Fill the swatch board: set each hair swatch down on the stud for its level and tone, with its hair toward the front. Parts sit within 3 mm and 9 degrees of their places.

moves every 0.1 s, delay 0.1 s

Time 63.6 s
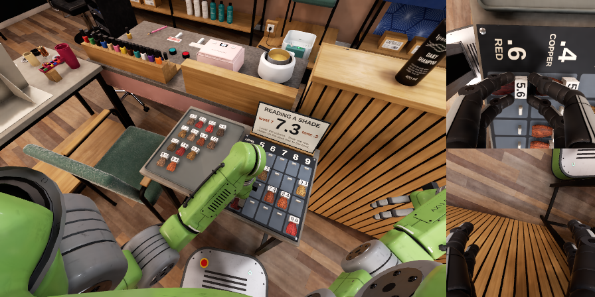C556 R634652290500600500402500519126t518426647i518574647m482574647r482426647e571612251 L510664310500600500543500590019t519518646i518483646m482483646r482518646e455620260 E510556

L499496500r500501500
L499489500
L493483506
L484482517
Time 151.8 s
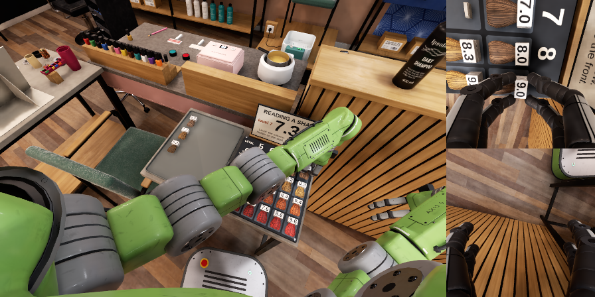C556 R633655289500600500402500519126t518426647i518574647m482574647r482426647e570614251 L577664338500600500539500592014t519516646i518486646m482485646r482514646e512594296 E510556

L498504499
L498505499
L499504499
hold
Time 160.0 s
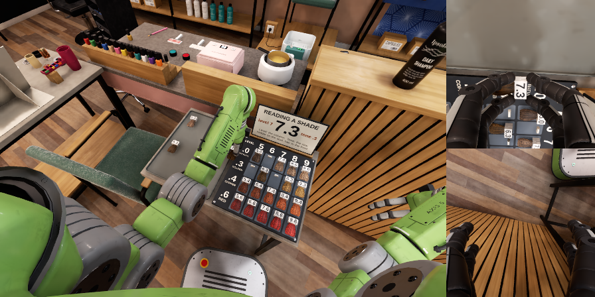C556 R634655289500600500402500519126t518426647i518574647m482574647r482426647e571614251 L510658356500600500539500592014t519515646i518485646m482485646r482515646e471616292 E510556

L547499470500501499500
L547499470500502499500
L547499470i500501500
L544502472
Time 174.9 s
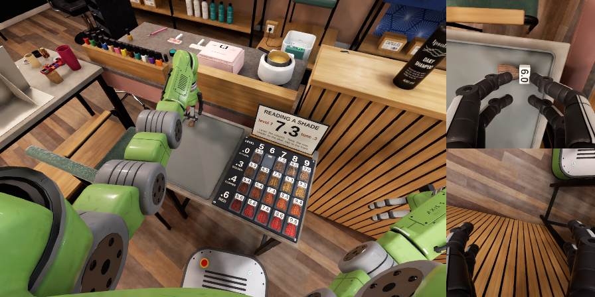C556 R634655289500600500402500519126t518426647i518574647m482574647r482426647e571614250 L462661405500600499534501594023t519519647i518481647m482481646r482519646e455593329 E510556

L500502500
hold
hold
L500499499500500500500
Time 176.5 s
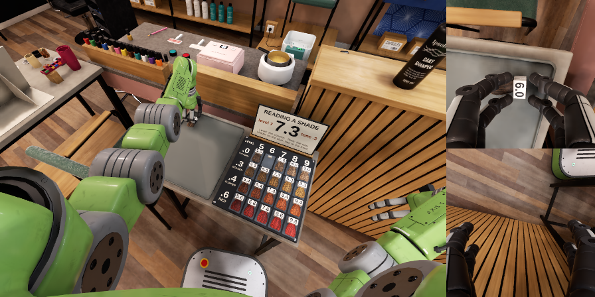C556 R634655289500600500402500519126t518426647i518574647m482574647r482426647e571614250 L461668408500600500533500594023t519519647i518481647m482481646r482519646e455592331 E510556

Lt500495500i500505500m500504500r500495500
hold
Li500505500m500504500
Lt500497499i500504499m500503499r500497499
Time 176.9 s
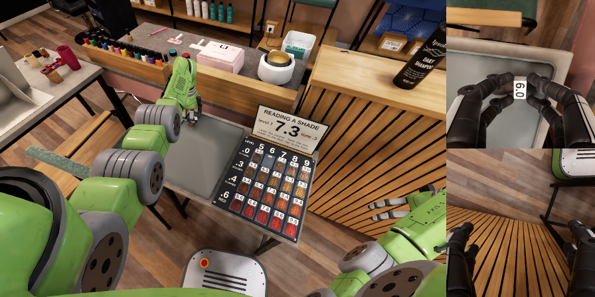C556 R634655289500600500402500519126t518426647i518574647m482574647r482426647e571614250 L461668407500600500533500594016t519516647i518484647m482483646r482516647e455592331 E510556

L499495498r500497499
L499488498
L505480495
L515474488
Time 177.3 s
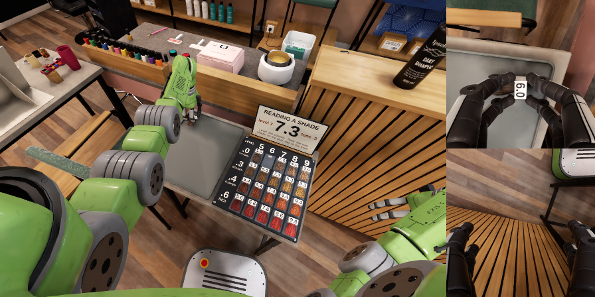C556 R634655289500600500402500519126t518426647i518574647m482574647r482426647e571614250 L461666407500600500533500594014t519514647i518485647m482485646r482515646e455592331 E510556

L528478479500501500500
L539488472
L546496469499501500500
L548499468499502500500
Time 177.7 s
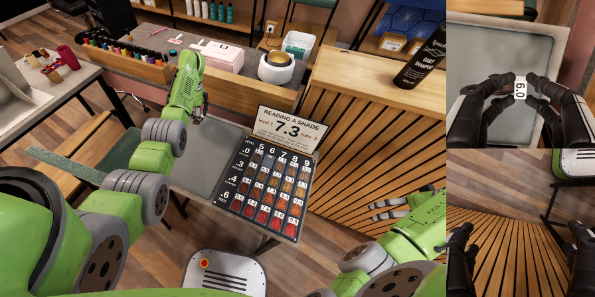C556 R634655289500600500402500519126t518426647i518574647m482574647r482426647e571614250 L469658402500600501534499594014t519514646i518485647m482485646r482515646e460599323 E510556

L549500468
L548501468499502500500
L547500469499502500500
L547500469499502500500
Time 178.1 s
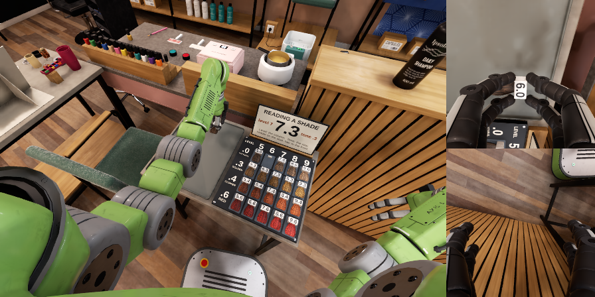C556 R634655289500600500402500519126t518426647i518574647m482574647r482426647e571614251 L492658388500600501536499593014t519514646i518485647m482485646r482515646e468606314 E510556

L547499468499502499500
L547500468499502499500
L547500469500502500500
L547499469500502500500
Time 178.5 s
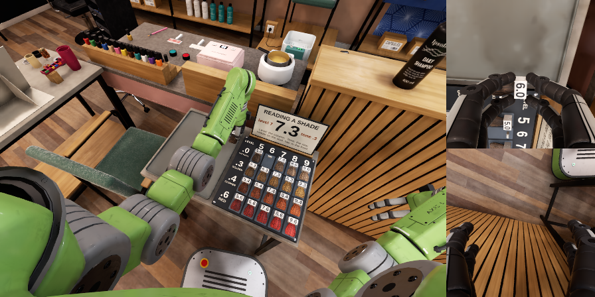C556 R634655289500600500402500519126t518426647i518574647m482574647r482426647e571614251 L512658375500600500539500592014t519514646i518485647m482485646r482515646e476609307 E510556

L547499469499502499500
L546499469499502499500
L543502471
L538506474500501499500
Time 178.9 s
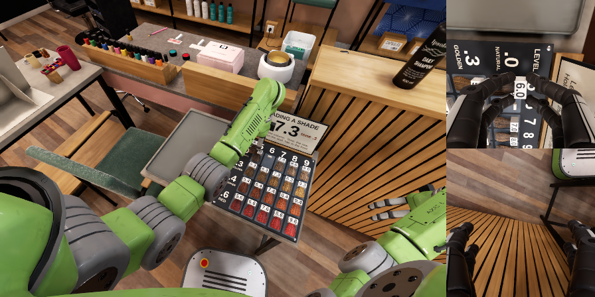C556 R634655289500600500402500519126t518426647i518574647m482574647r482426647e570614251 L532658362500600500542500591014t519514646i518485647m482485646r482515646e485609302 E510556

L527510481500501499500
L513512490
L503510496
L499505499
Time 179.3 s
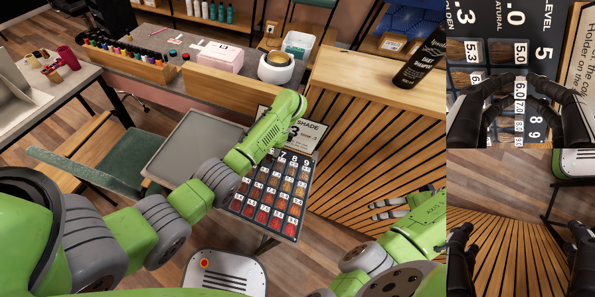C556 R633655289500600500402500519126t518426647i518574647m482574647r482426647e570614251 L544662354500600500543500590014t519514646i518485647m482485646r482515646e491610299 E510556

hold
hold
hold
L499501500
L498502500500500501500
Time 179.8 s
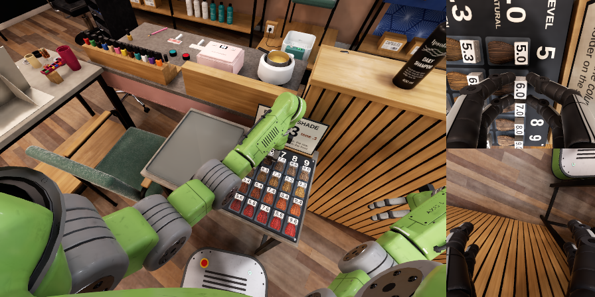C556 R634655289500600500402500518126t518426647i518574647m482574647r482426647e570614251 L544663354500600500543500590014t519514646i518485647m482485646r482515646e491611298 E510556

L498504500
L498504499
L498505499
L499505499
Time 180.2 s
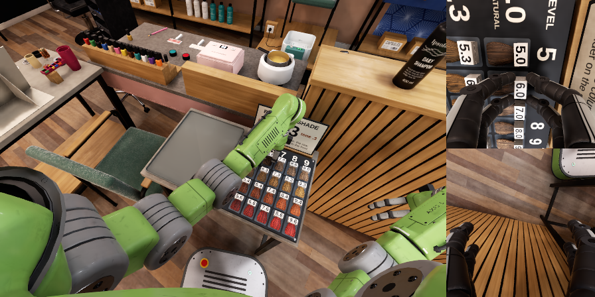C556 R634655289500600500402500519126t518426647i518574647m482574647r482426647e570614251 L544665354499600500543500590014t519514646i518485647m482485646r482515646e491611299 E510556

L499503499
hold
hold
Lt500499500i500502499
Li500501500m500501500r500499500
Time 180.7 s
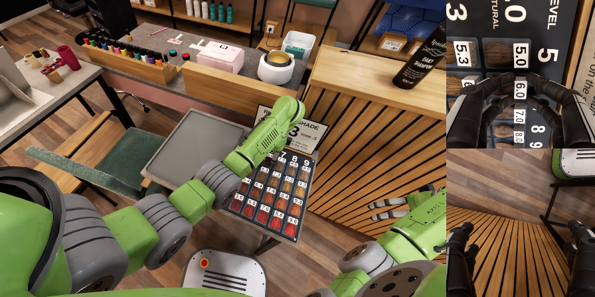C556 R634655289500600500402500519126t518426647i518574647m482574647r482426647e570614251 L544667354499600500543500590014t519515647i518485647m482484646r482515646e491611298 E510556

Lt500501500i500499500m500499500r500501500
Lt500501500i500498500m500498500r500502500
Lt500502500i500498500m500498500r500502500
Lt500503500i500497500m500497500r500503500
Lt500503500i500497500
Lr500502500
L499498499t500501500
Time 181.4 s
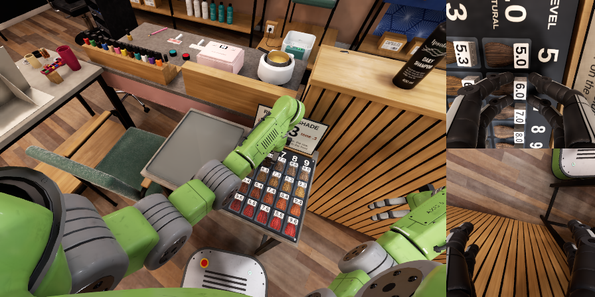C556 R634655289500600500402500519126t518426647i518574647m482574647r482426647e570614251 L544667354499600500543500590021t519518647i518481647m482481646r482518646e491611298 E510556

L499492499t500501500r500501500
L498484499
L494473500
L488465501
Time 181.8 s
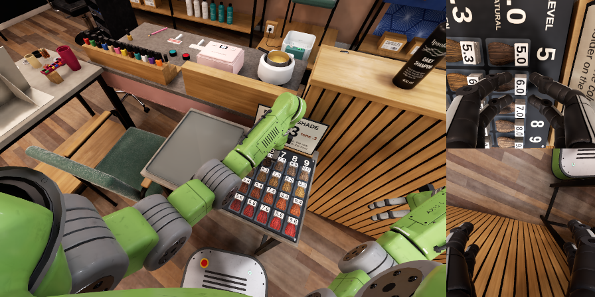C556 R634655289500600500402500519126t518426647i518574647m482574647r482426647e570614251 L543662354499600500543500590023t519519647i518481647m482481646r482519646e491611298 E510556

L474464503m500500501
L460468505
L451478506
L447486507
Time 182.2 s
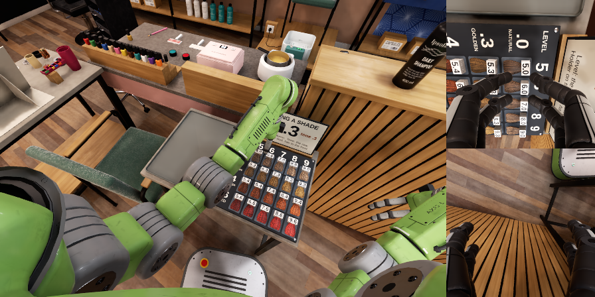C556 R633655289500600500402500518126t518426647i518574647m482574647r482426647e570614251 L532648356500600501543499590023t519520647i518481647m482481647r482519646e486607298 E510556

L445494507
L444498507
L444500507
L444500507
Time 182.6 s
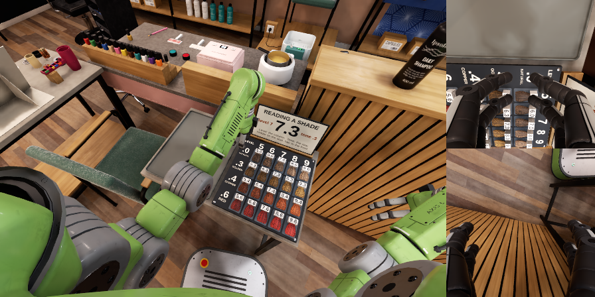C556 R634655289500600500402500519126t518426647i518574647m482574647r482426647e571614251 L510646359500600500543499590023t519520647i518481647m482481647r482519646e474608296 E510556

L444500507
L445500507
L450500506
L457500505500500500500
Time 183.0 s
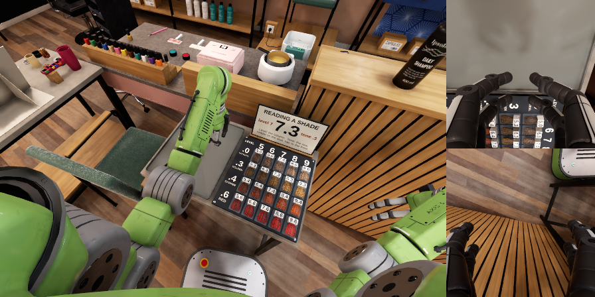C556 R634655289500600500402500519126t518426647i518574647m482574647r482426647e571614251 L487646363500600500543500590023t519520647i518481647m482481647r482519646e464608294 E510556

L469500504
L479500502
L490499500
hold
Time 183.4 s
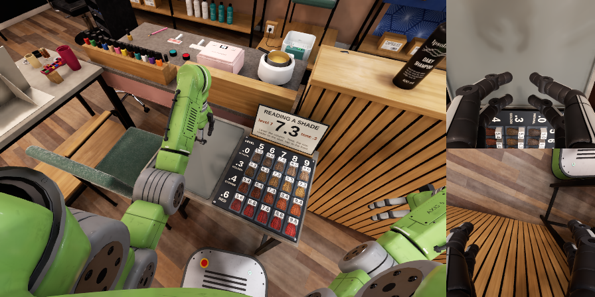C556 R634655289500600500402500519126t518426647i518574647m482574647r482426647e571614251 L476646364501600500543500590023t519520647i518481647m482481647r482519646e458608293 E510556

hold
hold
hold
hold
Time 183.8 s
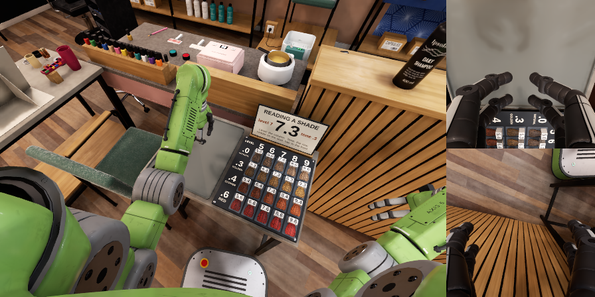C556 R634655289500600500402500519126t518426647i518574647m482574647r482426647e571614251 L475646364500600500543500590023t519520647i518481647m482481647r482519646e458608293 E510556

hold
hold
hold
hold
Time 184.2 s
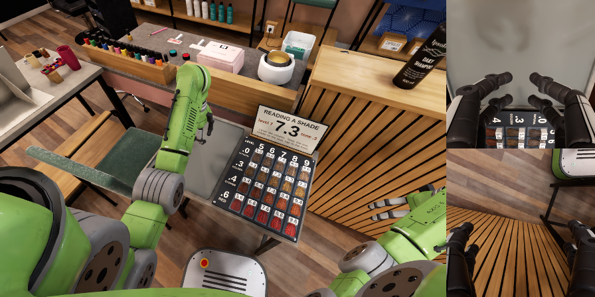C556 R634655289500600500402500519126t518426647i518574647m482574647r482426647e571614251 L475646364500600500543500590023t519520647i518481647m482481647r482519646e458608293 E510556

hold
hold
hold
hold
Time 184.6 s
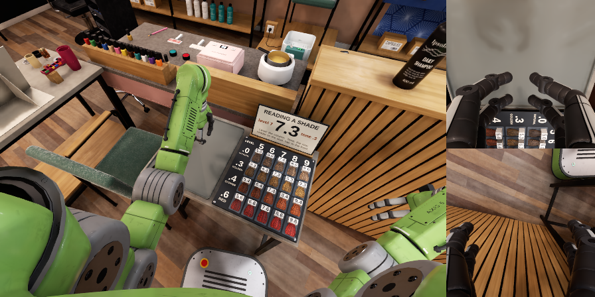C556 R634655289500600500402500519126t518426647i518574647m482574647r482426647e571614251 L475646364500600500543500590023t519520647i518481647m482481647r482519646e458608293 E510556

done
